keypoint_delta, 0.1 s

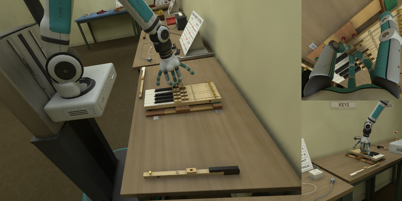R 52 449 700, 20 98 -1, 0 -1 -100, 20, tips 0 -19 145, 95 -31 142, 10 15 145, -10 14 145, -94 -30 142. Base. Camera 537, -11 61 78, 98 17 0

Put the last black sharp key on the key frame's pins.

R502490480491501512501501498t500497500i514495490m502503501r498503502l488496492 B500500500
